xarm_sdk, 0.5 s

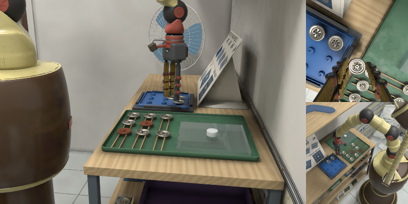R 554 89 83, -1 -1 -100, 31 -95 1, 42. Camera 394 -989 388, 8 95 -30, 100 -8 0
arm.set_servo_cartesian([554.1, 89.5, 83.5, 179.6, 0.5, 18.3])
arm.set_gripper_position(273)

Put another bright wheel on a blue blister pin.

arm.set_servo_cartesian([591.8, 204.8, 80.4, 179.8, 0.2, 27.2])
arm.set_gripper_position(211)
